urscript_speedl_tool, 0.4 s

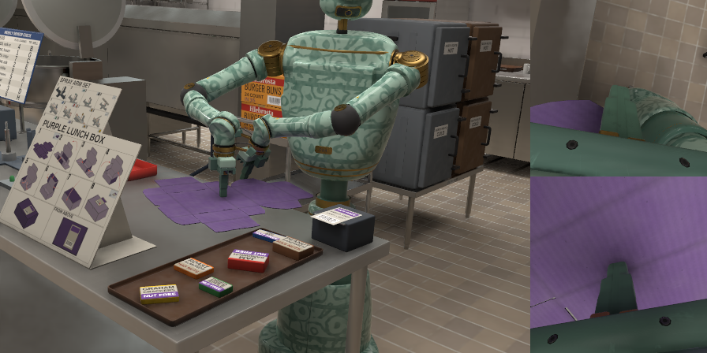R -106 584 1813, 0 100 -1, 30 -1 -95, 0. L -48 593 2030, -32 90 30, 68 0 73, 0. Base. Camera 1498, 1 28 96, 100 -4 0

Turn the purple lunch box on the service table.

speedl(in_tool([0.000, 0.000, 0.000, 0.00, 0.00, 0.00]), a=5) # right
rq_move(255) # right
speedl(in_tool([-0.110, 0.036, -0.044, 0.00, -0.20, 0.01]), a=5) # left
rq_move(254) # left
set_base([0.000, 0.000, 0.000])
